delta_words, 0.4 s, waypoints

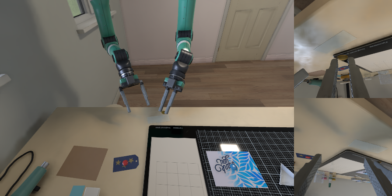R -72 408 435, 29 69 -66, 92 0 40, 80. L 38 420 415, -42 68 -60, 82 0 -57, 18. Base. Camera 473, -5 64 77, 100 8 0

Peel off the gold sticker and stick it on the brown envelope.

R left 3 tipaway 0 L left 3 tipaway 0 close 8 B497447423
